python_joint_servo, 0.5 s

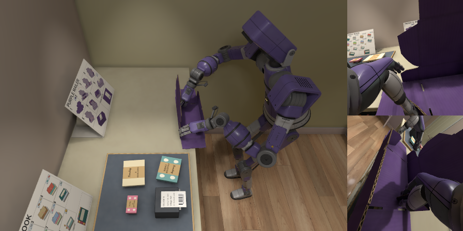R joints 50 54 -46 109 53 -49 -24, 488 -191 860, 27 -16 -95, 49 87 0, 0, tips 19 37 125, 26 48 124, 3 49 125, -12 50 121. L joints 36 28 -37 120 6 -67 66, 485 55 899, 22 -39 -89, -97 -17 -17, 96, tips 14 17 121, 21 -109 123, 4 -109 123, -13 -110 120. Torso joints 467. Base. Camera 717 965 2048, -10 -67 -74, -99 13 1
right.servo_j([0.871, 0.940, -0.807, 1.899, 0.934, -0.859, -0.424])
right.gripper.move(0.000)
right.move_thumb(0.019, 0.037, 0.125)
right.move_index(0.026, 0.048, 0.124)
right.move_middle(0.003, 0.049, 0.125)
right.move_ring(-0.012, 0.050, 0.121)
left.servo_j([0.629, 0.490, -0.651, 2.103, 0.097, -1.169, 1.145])
left.gripper.move(0.096)
left.move_thumb(0.014, 0.017, 0.121)
left.move_index(0.021, -0.109, 0.123)
left.move_middle(0.004, -0.109, 0.123)
left.move_ring(-0.013, -0.110, 0.120)
torso.move(0.467)
base.move(0.000, 0.000, 0.000)

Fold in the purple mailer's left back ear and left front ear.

right.servo_j([0.861, 0.933, -0.819, 1.872, 0.932, -0.848, -0.441])
right.move_thumb(0.018, 0.067, 0.111)
right.move_index(0.020, 0.036, 0.119)
right.move_middle(0.004, 0.043, 0.122)
right.move_ring(-0.012, 0.049, 0.120)
left.servo_j([0.727, 0.433, -0.632, 1.995, 0.292, -1.292, 1.105])
left.move_thumb(0.016, 0.013, 0.121)
left.move_ring(-0.013, -0.110, 0.119)
